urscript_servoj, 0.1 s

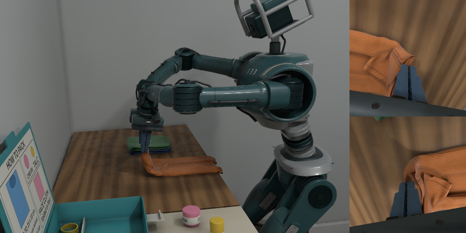R joints 102 24 -112 90 95 -69 -34, 520 -92 106, 14 2 -99, -98 -13 -15, 2. L joints 92 15 -97 86 84 -82 -11, 504 17 109, 16 2 -99, 98 12 16, 2. Torso joints 360. Base. Camera 407 1426 579, -1 -97 -24, -100 2 -3
servoj([1.7887, 0.4261, -1.9477, 1.5673, 1.6496, -1.2109, -0.5850]) # right
rq_move(250) # right
servoj([1.6136, 0.2549, -1.6945, 1.4965, 1.4648, -1.4290, -0.1891]) # left
rq_move(250) # left
set_torso([0.360])
set_base([0.000, 0.000, 0.0000])

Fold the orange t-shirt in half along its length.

servoj([1.8096, 0.4621, -1.9564, 1.6583, 1.6007, -1.1903, -0.5189]) # right
rq_move(255) # right
servoj([1.6254, 0.2682, -1.7009, 1.5747, 1.4296, -1.4274, -0.1198]) # left
rq_move(255) # left
set_base([0.000, 0.000, -0.0002])
